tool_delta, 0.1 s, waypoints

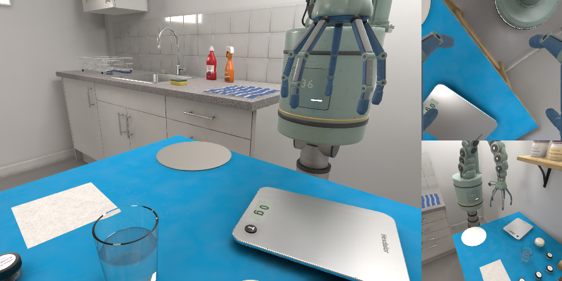R 228 93 515, 0 100 0, 75 0 -66, 165, tips 0 -89 192, 84 -27 192, 52 72 192, -52 72 192, -84 -27 192. Camera 265, 0 33 94, 100 0 0

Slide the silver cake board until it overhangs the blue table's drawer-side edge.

R484421520502498511472t500510500i484505500m490486500r510486500l516505500
